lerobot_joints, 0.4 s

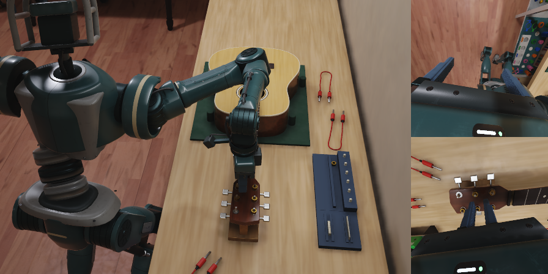R joints 112 51 58 120 -109 -95 77, -84 -523 143, 0 0 -100, 95 30 0, 19. L joints -3 133 40 103 -38 106 -142, 308 281 344, 0 0 -100, 0 -100 0, 110. Torso joints 262. Base. Camera -1027 -720 1119, 73 23 -65, 28 -96 -2
{"right_j1.pos": 112.4, "right_j2.pos": 51.3, "right_j3.pos": 57.5, "right_j4.pos": 119.6, "right_j5.pos": -109.2, "right_j6.pos": -95.3, "right_j7.pos": 76.9, "right_grip.pos": 17, "left_j1.pos": -3.0, "left_j2.pos": 132.8, "left_j3.pos": 40.4, "left_j4.pos": 103.2, "left_j5.pos": -37.9, "left_j6.pos": 105.6, "left_j7.pos": -141.7, "left_grip.pos": 100, "t1.pos": 261.8, "forward.pos": 0.0, "left.pos": 0.0, "turn_left.pos": 0.0}

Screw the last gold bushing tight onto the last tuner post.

{"right_j1.pos": 111.9, "right_j2.pos": 42.0, "right_j3.pos": 62.9, "right_j4.pos": 113.4, "right_j5.pos": -109.6, "right_j6.pos": -94.1, "right_j7.pos": 64.1, "right_grip.pos": 17, "left_j1.pos": -3.0, "left_j2.pos": 132.8, "left_j3.pos": 40.4, "left_j4.pos": 103.2, "left_j5.pos": -37.9, "left_j6.pos": 105.6, "left_j7.pos": -141.7, "left_grip.pos": 100, "t1.pos": 261.8, "forward.pos": 0.1, "left.pos": -0.2, "turn_left.pos": 0.0}
